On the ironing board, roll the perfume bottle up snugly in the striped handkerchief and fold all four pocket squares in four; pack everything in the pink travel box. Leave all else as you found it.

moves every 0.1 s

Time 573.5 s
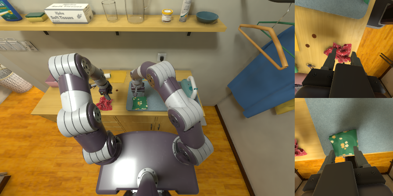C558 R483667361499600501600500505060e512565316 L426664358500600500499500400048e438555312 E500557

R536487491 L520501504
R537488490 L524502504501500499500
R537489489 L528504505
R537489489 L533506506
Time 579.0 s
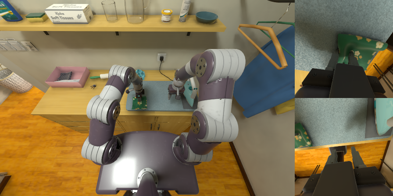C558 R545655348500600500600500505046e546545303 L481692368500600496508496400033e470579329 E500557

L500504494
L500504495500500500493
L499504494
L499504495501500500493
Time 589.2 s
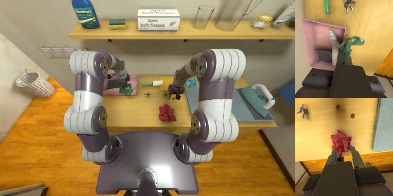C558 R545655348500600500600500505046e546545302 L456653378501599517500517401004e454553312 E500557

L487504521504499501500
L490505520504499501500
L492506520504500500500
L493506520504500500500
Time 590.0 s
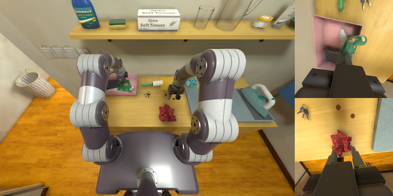C558 R545655348500600500600500505046e546545302 L451658391500597524500524403004e451561321 E500557

hold
hold
hold
L500504504501500500500
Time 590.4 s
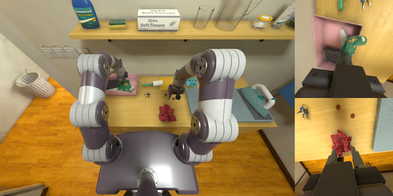C558 R545655348500600500600500505046e546545302 L451658391500597524500524403004e451561321 E500557

L499508509
L499510512501500500500
L499510512502500500500
L499511512
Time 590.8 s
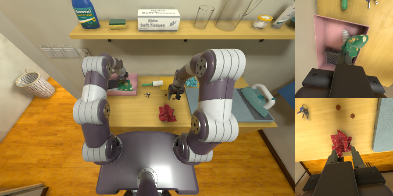C558 R545655348500600500600500505046e546545302 L451663397500597526500526403004e451566324 E500557

L499511512
L500512512501500500500
L500512513
L500513513502500501500
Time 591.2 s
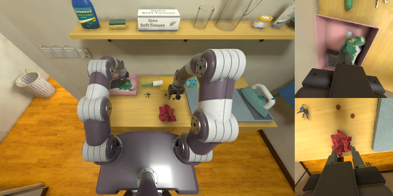C558 R545655348500600500600500505046e546545302 L451668403500596526500526404004e451572329 E500557

L500514513
L500514513
L500514513501500500500
L500514513502500500500
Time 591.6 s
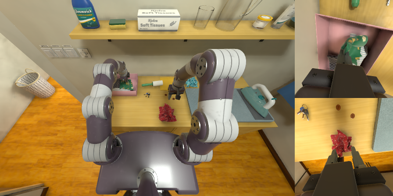C558 R545655348500600500600500505046e546545302 L451675409499596527500527404004e451581334 E500557

L500513513
L500513512
L500513512502500500500
L500513511
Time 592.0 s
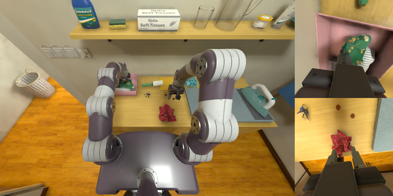C558 R545655348500600500600500505046e546545302 L451681415499596529500529404004e451590337 E500557

L500512510
L500512510
L500510509502500500500
L500510508
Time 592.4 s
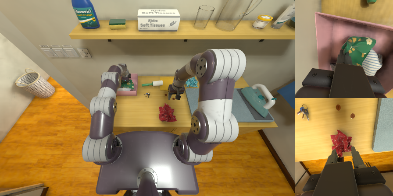C558 R545655347500600500600500505046e546545302 L451686419499595530500530405004e451598339 E500557

L500509508
L500509507501500500500
L500508506
L500504503
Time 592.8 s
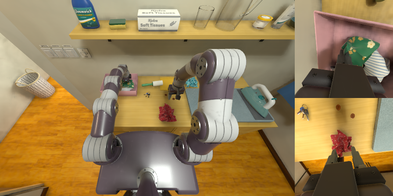C558 R545655347500600500600500505046e546545302 L451690422500595530500530405004e451607341 E500557

L500501500501500500500
L500498499
hold
hold
hold
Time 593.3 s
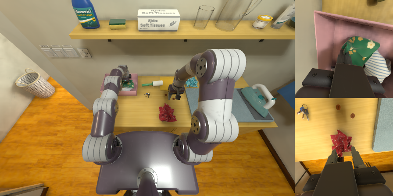C558 R545655348500600500600500505046e546545302 L451690423500595531500531405004e451607341 E500557

L500503499
L500506499
L500507499
L500507499
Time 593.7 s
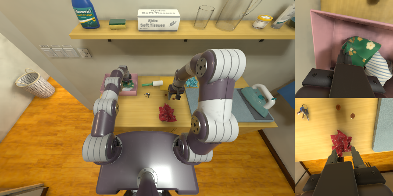C558 R545655347500600500600500505046e546545302 L451693423500595531500531405004e451610341 E500557

L500507500500500499500
L500506500500500499526
L500503501
L500499502
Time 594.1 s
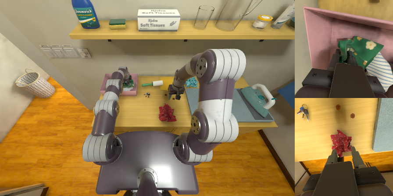C558 R545655348500600500600500505046e546545302 L451696423500595531500531405030e451614341 E500557

L500497503
L500497503
L500498503
L500498503
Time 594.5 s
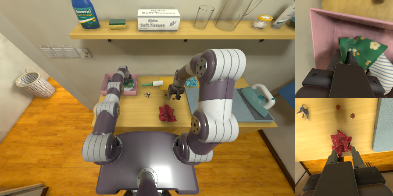C558 R545655347500600500600500505046e546545302 L451695426500595531500531405030e451621341 E500557

hold
hold
L500498498
hold
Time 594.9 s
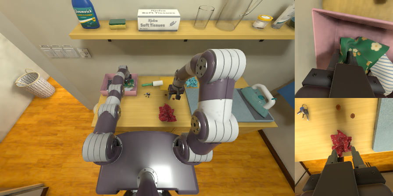C558 R545655347500600500600500505046e546545302 L451695426500595531500531405030e451624341 E500557

hold
hold
hold
Le500494500
hold
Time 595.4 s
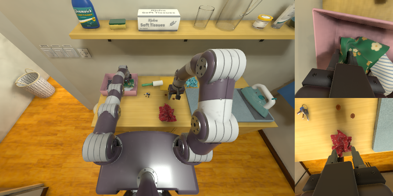C558 R545655347500600500600500505046e546545301 L451694426500595531500531405030e451623341 E500557

hold
L500498497
hold
hold
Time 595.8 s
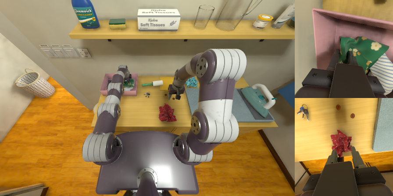C558 R545655347500600500600500505046e546545301 L451694426500595531500531405030e451621341 E500557

hold
hold
L500496499e500508498
L500493500e500512497
L500491499e500501499
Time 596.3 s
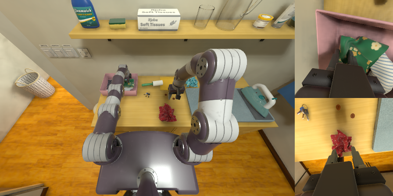C558 R545654347500600500600500505046e546545301 L451692427500595531500531405030e451624341 E500557

L500489499e500485501
L500487497
L500486495
L500482493
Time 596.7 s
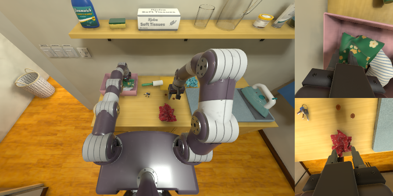C558 R545654347500600500600500505046e546544301 L451687426500595531500531405030e451613342 E500557

L500481491
L500479489
L500479488
L500486491
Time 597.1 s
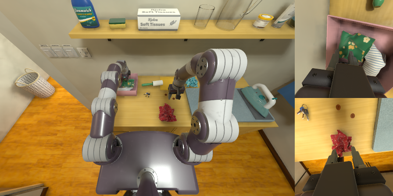C558 R545654347500600500600500505046e546545301 L451679422500595532500532405030e450598340 E500557

L500494496
hold
hold
hold
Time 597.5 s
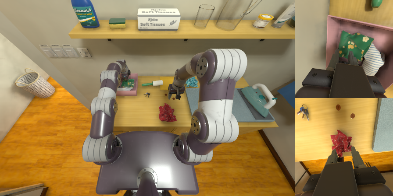C558 R545654348500600500600500505046e546545301 L451679422500595531500531405030e451596340 E500557

hold
L493507496499500500500
L487516494497500500500
L487520494495500500500
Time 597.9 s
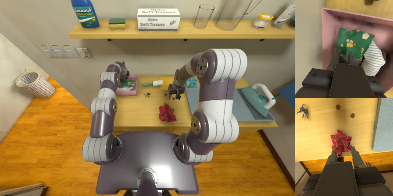C558 R545654348500600500600500505046e546545301 L447683421500596528500528404030e449599341 E500557

L491519495495500500500
L495517497
L499517498
L500516499
